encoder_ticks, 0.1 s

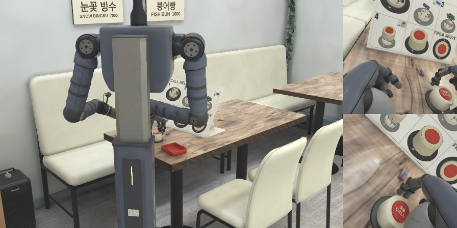R joints 6 8 -64 101 -28 -98 89, 349 -13 36, 0 0 -100, 87 -50 0, 74, tips 15 2 124, 24 91 126, 6 91 125, -10 40 66, -21 39 60. L joints -2 19 -3 88 81 -71 -18, 405 131 79, -36 -74 -57, -90 43 1, 27, tips 15 -18 124, 15 -76 126, 6 -44 74, -10 -40 66, -21 -39 60. Torso joints 779. Base. Camera -1525 -337 713, 95 12 -28, 13 -99 -1
2121,2139,1322,3202,1729,928,3064,74,15,2,124,24,91,126,6,91,125,-10,40,66,-21,39,60,2020,2263,2017,3051,2975,1241,1840,27,15,-18,124,15,-76,126,6,-44,74,-10,-40,66,-21,-39,60,779,0,0,2048

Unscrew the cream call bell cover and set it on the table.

2119,2140,1322,3194,1729,937,3069,66,15,6,124,24,89,126,6,89,125,-10,40,66,-21,39,60,2020,2263,2017,3051,2975,1241,1840,27,15,-18,124,15,-76,126,6,-44,74,-10,-40,66,-21,-38,59,779,0,0,2048
